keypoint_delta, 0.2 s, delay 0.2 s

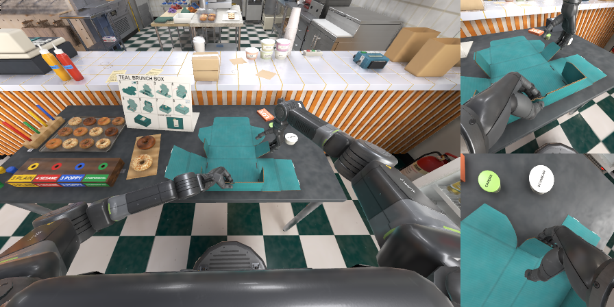R 170 575 536, -66 75 11, 75 66 -3, 70, tips 15 4 124, 21 90 125, 4 90 126, -12 90 122, -27 92 108. L 1 592 304, 57 81 -10, -12 -3 -99, 0, tips 17 -39 122, 20 -50 124, 5 -50 123, -12 -49 120, -27 -49 109. Base. Head -1 51. Camera 655, 0 78 62, 100 0 0

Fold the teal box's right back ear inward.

R413482491523526523529504523t500500500i500500500m500500500r500500500l500500500 L501511499496501497496502497t503467482i499518491m500509495r500503499l500500500 B500500500 E501500
